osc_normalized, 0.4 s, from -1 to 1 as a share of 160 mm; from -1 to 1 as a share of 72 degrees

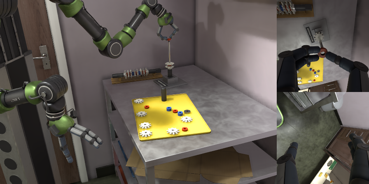R 304 -238 904, 57 -6 -82, 82 -7 57, 126, tips 0 -75 146, 12 74 147, -12 74 147. L 487 650 1076, 13 4 -99, 96 25 14, 12, tips 0 14 128, 12 -14 130, -12 -16 131. Base. Camera 699 -939 1435, -24 89 -39, 97 22 -7

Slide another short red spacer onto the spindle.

[0.000, 0.000, 0.000, 0.000, 0.000, 0.000, -1.00, 0.000, 0.000, 0.000, 0.000, 0.000, 0.000, 0.000, 0.000, 0.000, -0.003, 0.002, -0.230, -0.137, -0.031, 0.000, 1.00, 0.000, 0.000, 0.000, 0.000, 0.000, 0.000, 0.000, 0.000, 0.000, 0.000, 0.000, 0.000]
